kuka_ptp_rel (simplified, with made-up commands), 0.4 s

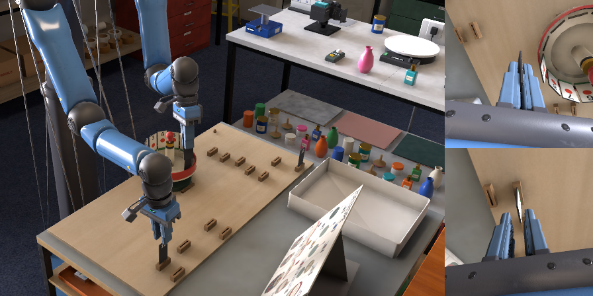R joints 12 32 68 6 -101 -101, 611 -307 122, 0 10 -99, -100 -1 0, 18. L joints -33 15 111 0 -114 96, 463 -30 208, 17 -11 -98, -88 44 -20, 6. Torso joints 830. Base. Camera 1314 -1081 1066, -48 69 -54, 80 60 6

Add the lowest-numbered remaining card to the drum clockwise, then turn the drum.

L: PTP_REL {A1 -2.84, A2 -1.50, A3 -8.36, A4 0.17, A5 -0.42, A6 0.41}
L: GRIP(0.3)
